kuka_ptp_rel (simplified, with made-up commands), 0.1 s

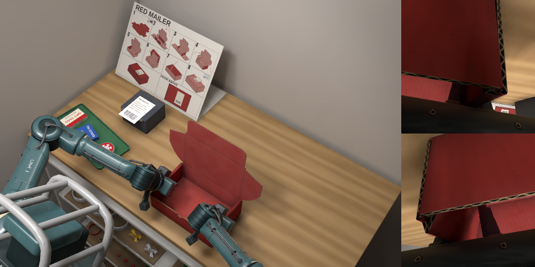R joints 88 35 -96 108 51 -76 80, 537 -114 817, 57 -1 -82, 0 100 -2, 29. L joints 98 32 -110 108 54 -69 87, 540 112 812, 59 3 -81, 0 100 3, 10. Torso joints 262. Base. Camera -123 -514 2141, 51 39 -76, 62 -78 1

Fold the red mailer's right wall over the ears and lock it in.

R: PTP_REL {A1 0.15, A2 0.37, A3 -0.05, A4 0.12, A5 0.08, A6 -0.10, A7 -0.51}
R: GRIP(19.3)
L: PTP_REL {A1 0.02, A2 0.02, A3 0.00, A4 0.05, A5 -0.01, A6 -0.02, A7 0.02}
L: GRIP(7.6)
